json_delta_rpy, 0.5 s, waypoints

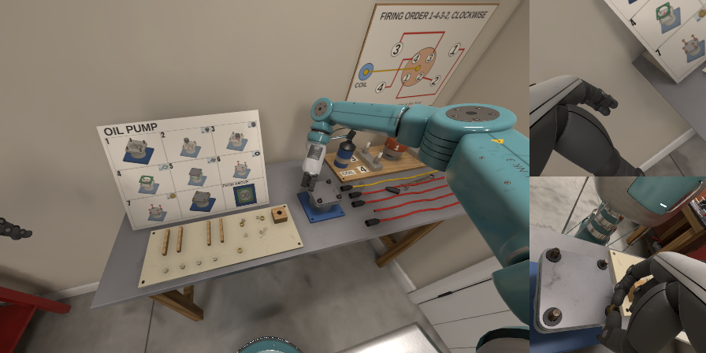R 509 -253 61, 1 -1 -100, -76 65 -1, 1, tips 18 34 106, 22 57 108, 7 44 69. L 399 410 150, 0 0 -100, -100 0 0, 96, tips 15 12 123, 21 -106 124, 4 -106 125. Base. Head -14 44. Camera 170 -20 480, 69 -18 -70, -25 -97 0

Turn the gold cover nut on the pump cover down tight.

{"right": {"position": {"x": 1.5, "y": -3.9, "z": 0.1}, "rotation": {"roll": 0.3, "pitch": 0.0, "yaw": -65.0}, "grip": 0.00, "thumb": {"thumb_x": 1.1, "thumb_y": 10.6, "thumb_z": -5.1}, "index": {"index_x": -1.1, "index_y": -11.6, "index_z": -7.0}, "middle": {"middle_x": 0.0, "middle_y": 0.0, "middle_z": -5.3}}, "left": {"position": {"x": -0.4, "y": -0.4, "z": 0.4}, "rotation": {"roll": 0.1, "pitch": 0.0, "yaw": 0.0}}}
